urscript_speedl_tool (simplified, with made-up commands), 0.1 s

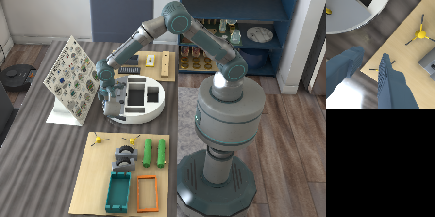R -229 1217 1298, 2 100 -4, 37 -5 -93, 31. Base. Camera 2103, 1 67 74, 100 -2 0

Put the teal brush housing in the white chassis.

speedl(in_tool([-0.070, 0.258, 0.036, 0.04, 0.04, -0.82]), a=5)
rq_move(167)
set_base([0.000, 0.000, 0.00])
